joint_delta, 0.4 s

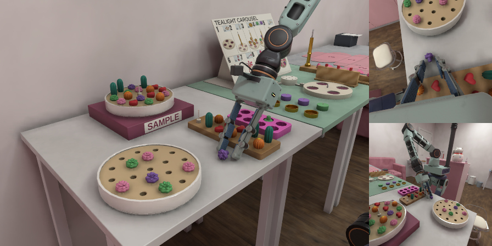R joints 28 58 47 124 -24 8 -65, 402 252 25, 0 58 -82, 100 0 0, 35. Torso joints 333. Camera 3 754 377, 68 -60 -41, -67 -74 -2

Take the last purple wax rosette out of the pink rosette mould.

R502493505503503504503502
